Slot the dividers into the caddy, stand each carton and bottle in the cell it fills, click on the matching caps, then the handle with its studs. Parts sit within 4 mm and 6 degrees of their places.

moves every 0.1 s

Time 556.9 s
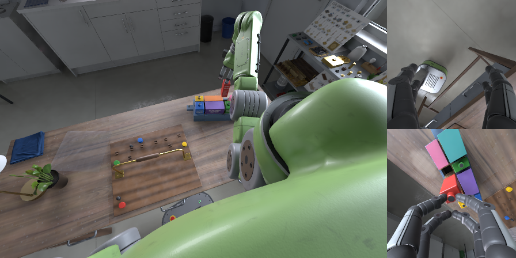C560 R542637401486599507458500409013t518486647i518515646m482508644r482492644e543597324 L366668167500600500417500555126t518574647i518426647m482426647r482574647e429624207 E470560

R519506504t500507497i500490496m500498499r500502499e508499503 Le500501500
R509504501t500506498i500492497m500500501r500500501
R503501499t500504499i500494498m500502501r500498501
hold
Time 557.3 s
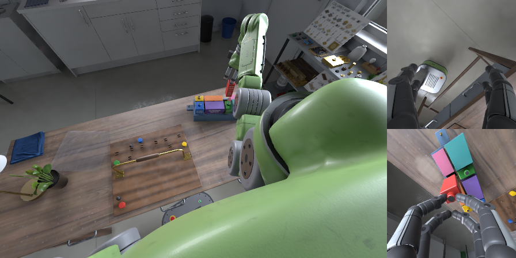C560 R548639403486599507458501409014t518486647i518515646m482508644r482492644e545597325 L366668167500600500417500555126t518574647i518426647m482426647r482574647e429624207 E470560

hold
Rt500505498
hold
hold
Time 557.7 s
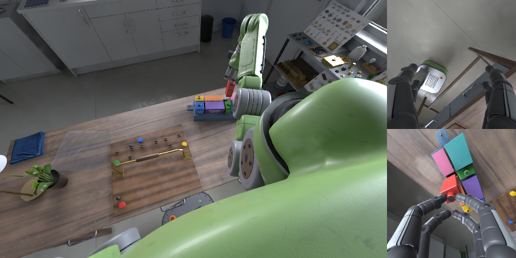C560 R548639403487599507458501409014t518485647i518515646m482509645r482491645e545597325 L366668167500600500417500555126t518574647i518426647m482426647r482574647e429624207 E470560

R499499498
hold
hold
hold
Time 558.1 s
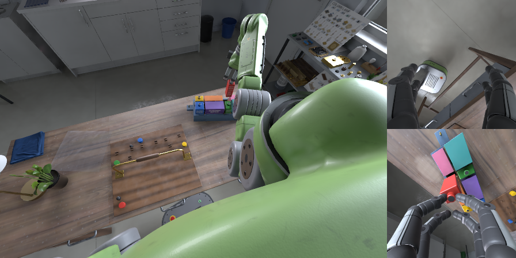C560 R547639403487599508458501409014t518486647i518515647m482509645r482491645e545597324 L366668167500600500417500555126t518574647i518426647m482426647r482574647e429624207 E470560

R500503499500499501500
R499508500
R499514500500499501500
R500517499
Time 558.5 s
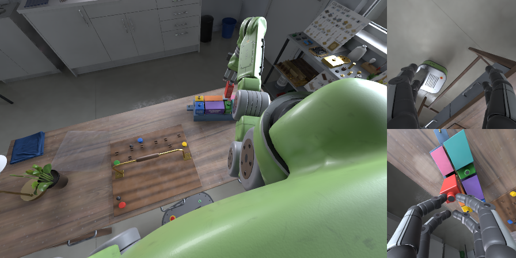C560 R547642403485599507459500409014t518486647i518515647m482509645r482491645e545599324 L366668167500600500417500555126t518574647i518426647m482426647r482574647e429624207 E470560

R501519498
R501518499
R500517499
R500513499
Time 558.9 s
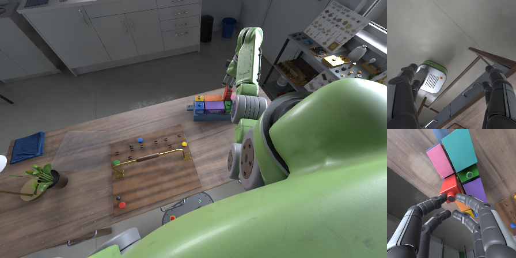C560 R547650403485599507459500409014t518486647i518515647m482509645r482491645e545604324 L366668167500600500417500555126t518574647i518426647m482426647r482574647e429624207 E470560

R500509499
R500506499
R501506498
R501507498
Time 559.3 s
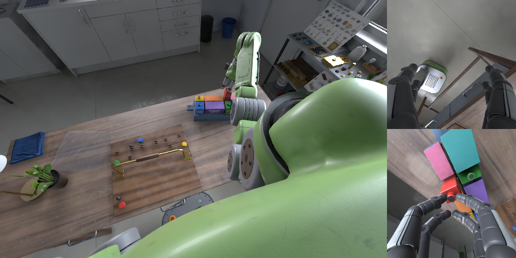C560 R547654403485599507459500409014t518486647i518515647m482509645r482491645e545606323 L366668167500600500417500555126t518574647i518426647m482426647r482574647e429624207 E470560

R501507498
R500507499
hold
hold
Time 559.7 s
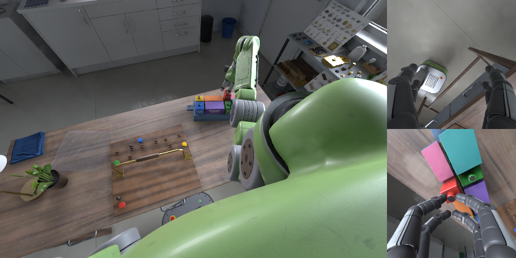C560 R547657402485599507459500409014t518486647i518515647m482509645r482491645e545608323 L366668167500600500417500555126t518574647i518426647m482426647r482574647e429624207 E470560

hold
hold
R501501499500499500500
R502504499501498500500
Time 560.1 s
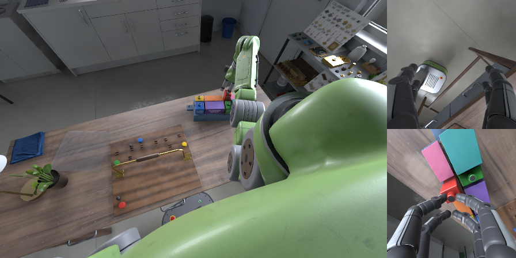C560 R547657402485599507459500409014t518486647i518515647m482509645r482491645e545608323 L366668167500600500417500555126t518574647i518426647m482426647r482574647e429624207 E470560

R501510499501498500500
R501516499
R501519499
R500519499
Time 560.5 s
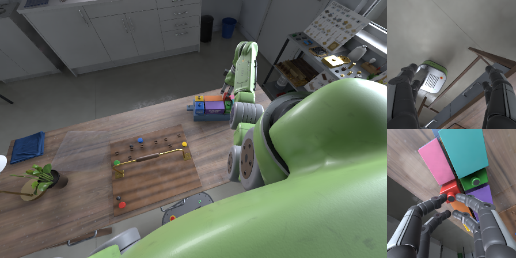C560 R547663402485599507461501408014t518486647i518515647m482509645r482491645e545611322 L366668168500600500417500555126t518574647i518426647m482426647r482574647e429624207 E470560

R500517499
R500513499
hold
R501501499
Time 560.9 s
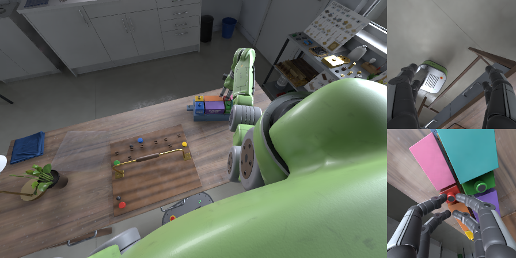C560 R547669402485599507461501408014t518486647i518515647m482509645r482491645e545613322 L366668167500600500417500555126t518574647i518426647m482426647r482574647e429624207 E470560

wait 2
Rt500503499i500495499
Rt500501500i500498500
Rt500499500i500501500
Rt500499500i500501500m500502500r500498500
R500500499t500498499i500502499m500503500r500497500
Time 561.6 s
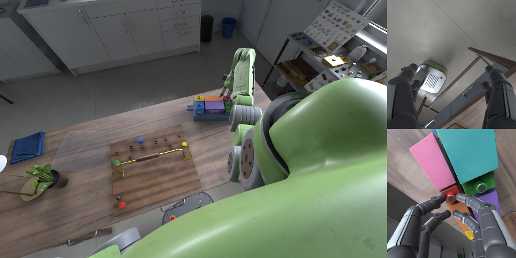C560 R547669402485599508461501408017t518484647i518516647m482510645r482490645e545613322 L366669168500600500417500555126t518574647i518426647m482426647r482574647e429624207 E470560

Rt500498500i500503500m500504500r500496500
Rt500496500i500505500m500504500r500496500
hold
hold
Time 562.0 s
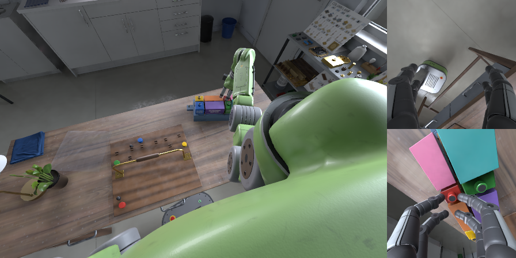C560 R547669402485599508461501408025t518480647i518520646m482514645r482486645e545613322 L366668168500600500417500555126t518574647i518426647m482426647r482574647e429624207 E470560

Ri500502500
Ri500502500
hold
hold
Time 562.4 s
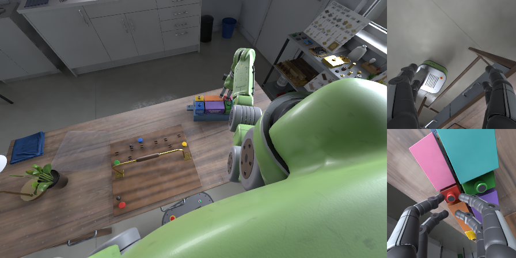C560 R547669402485599507461501408027t518480647i518522646m482514645r482486645e545613322 L366668168500600500417500555126t518574647i518426647m482426647r482574647e429624207 E470560

Ri500498500m500503501r500497501
R500497499t500498499i500501500m500507501r500493501
R500486499t500493500i500505501m500512502r500488502
R498476497500499500500i500506500
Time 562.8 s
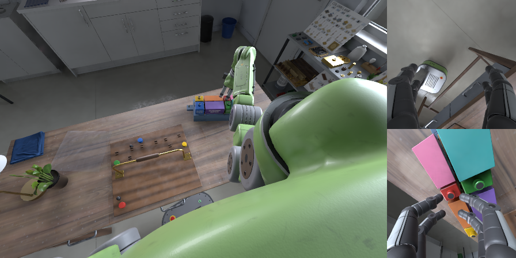C560 R547666402485599508461501408033t518475647i518524647m482523646r482477646e545613322 L366668167500600500417500555126t518574647i518426647m482426647r482574647e429624207 E470560

R489475491500497500500
R477482484500494500500m500503500r500497500
R465490477499491499500
R457496472499490499500
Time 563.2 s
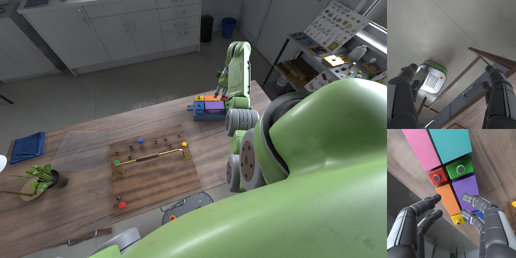C560 R535659395485599506470502404039t518473647i518527646m482527646r482473647e541612317 L366668167500600500417500555126t518574647i518426647m482426647r482574647e429624207 E470560

R454500469499489499500
R454500469499489499500
R455500470499489499500
R454500470499489499500
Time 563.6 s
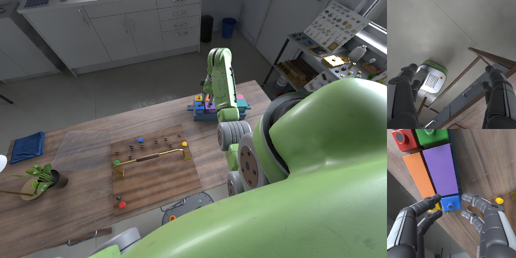C560 R515659382487599504486502401039t518473647i518527646m482527646r482473647e533615307 L366669168500600500417500555126t518574647i518426647m482426647r482574647e430624207 E470560

R454501469499488500500
R454500469499488500500
R455500469499489499500
R455500470499489499500
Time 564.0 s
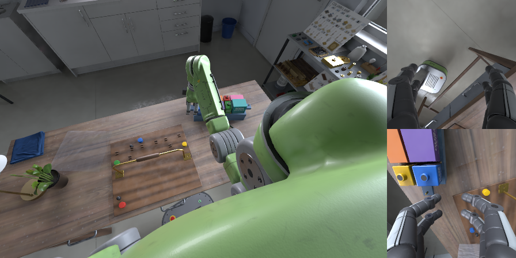C560 R495659369489599501503501400039t518473647i518527646m482527646r482473647e528616299 L366669168500600500417500555126t518574647i518426647m482426647r482574647e430624207 E470560

R455500470499489500500
R455500470499489500500
R456500470500489499500
R455500470500489500500
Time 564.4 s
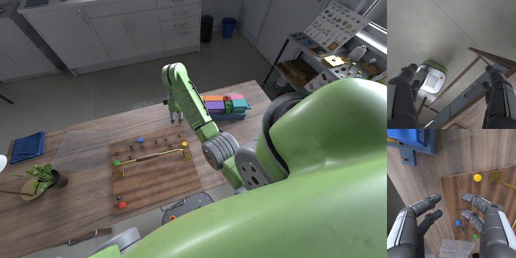C560 R475660357490600499520501402039t518473647i518527646m482527646r482473647e522617295 L366669168500600500417500555126t518574647i518426647m482426647r482574647e430624207 E470560

R455500470499489500500
R455499470500489500500
R455499470500489500500
R456500470500490500500
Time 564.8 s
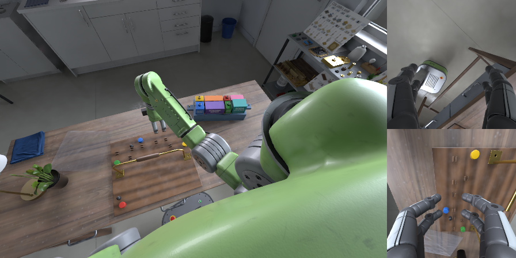C560 R455660344492600498535501406039t518473647i518527646m482527646r482473647e514617293 L366669168500600500417500555126t518574647i518426647m482426647r482574647e430624207 E470560

R456499470500490500500
R456499470500489500500
R456499470500489500500
R455499470500489500500
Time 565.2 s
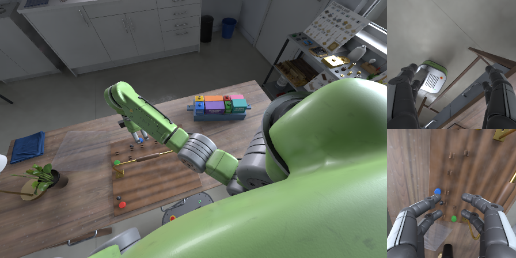C560 R435660331494600497550500413039t518473647i518527646m482527646r482473647e504615292 L366669168500600500417500555126t518574647i518426647m482426647r482574647e430624207 E470560

R455499471501489500500
R455499471501489500500e483498498 Le500495500
R456500470500489500500
R456502470500489500500
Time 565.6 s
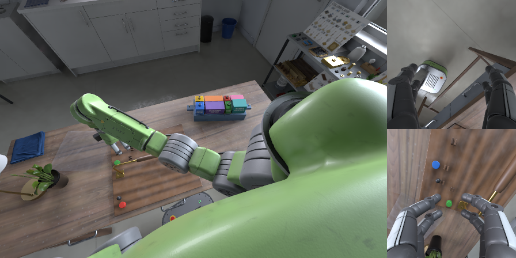C560 R416660318497600497564499423039t518473647i518527646m482527646r482473647e490612291 L366669168500600500417500555126t518574647i518426647m482426647r482574647e430623207 E470560

R457507472501490500500e467486493 Le499501500
R460514474501490500500
R468523479500492501500
R478531486500495502500
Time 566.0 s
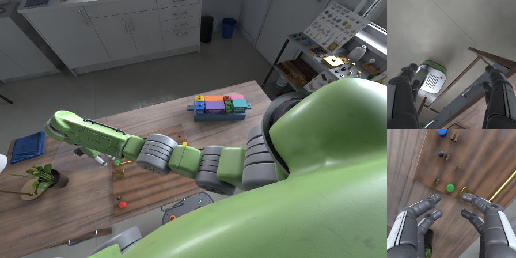C560 R400668308499600497573499432039t518473647i518527646m482527646r482473647e476607288 L367669168500600500417500555126t518574647i518426647m482426647r482574647e431623208 E470560

R489537493500497502500
R497537498
R501531500
R502523501
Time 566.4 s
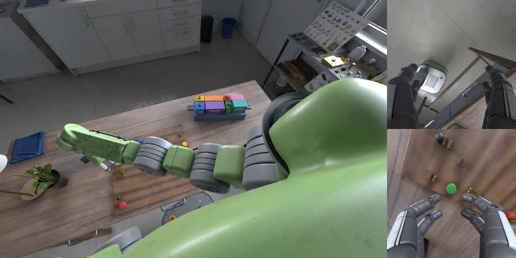C560 R397683306498600497575499433039t518473647i518527646m482527646r482473647e473610288 L367669168500600500417500555126t518574647i518426647m482426647r482574647e431623207 E470560

R502512501
R502504501
hold
hold
hold
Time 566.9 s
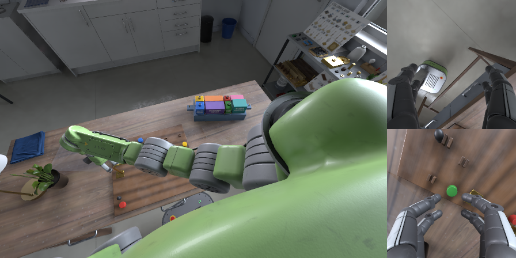C560 R398685307497600497575500433039t518473647i518527646m482527646r482473647e473612288 L367669168500600500417500555126t518574647i518426647m482426647r482574647e431623208 E470560

hold
R502499500
R502499501
hold
R502498500
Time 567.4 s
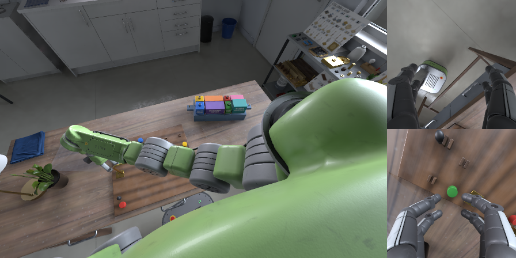C560 R398685307497600497575500433039t518473647i518527646m482527646r482473647e473612288 L367669168500600500417500555126t518574647i518426647m482426647r482574647e431623208 E470560

hold
hold
R502508498
R502517497501500500500
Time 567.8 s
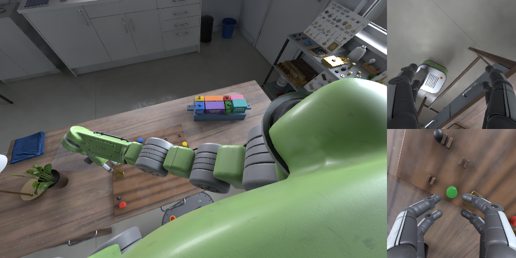C560 R398687307498600497575500433039t518473647i518527646m482527646r482473647e473612288 L367669168500600500417500555126t518574647i518426647m482426647r482574647e430623208 E470560

R502518498
R502514499
R502508499
hold
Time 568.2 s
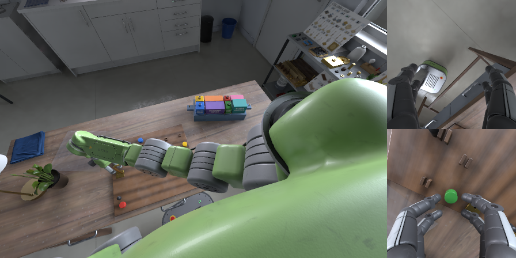C560 R398693306498600498574500433039t518473647i518527646m482527646r482473647e473613288 L367669168500600500417500555126t518574647i518426647m482426647r482574647e431623207 E470560

hold
Rt500504500i500498500m500498500r500503500
R501499500t500509500i500492500m500492500r500508500
Rt500512500i500488500m500488500r500512500
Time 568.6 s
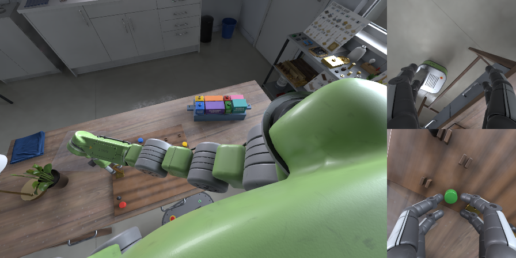C560 R398693306497600498575501433028t518479647i518523647m482523647r482478647e473613288 L367669168500600500417500555126t518574647i518426647m482426647r482574647e431623208 E470560

Rt500506500i500489500m500490500r500507500
Ri500499500m500495500r500505500
Rt500504498i500496498m500498499r500502499
Rt500508497i500491497m500495498r500507498
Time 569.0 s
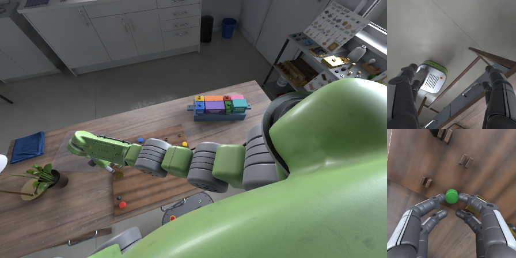C560 R398693307497600498574501433022t518482647i518520647m482515646r482484646e473613288 L367669168500600500417500555126t518574647i518426647m482426647r482574647e431623208 E470560

Rt500511496i500486495m500490496r500511496
Ri500485495m500490496r500510496
R502495500t500511496i500484495r500507497
R502491500
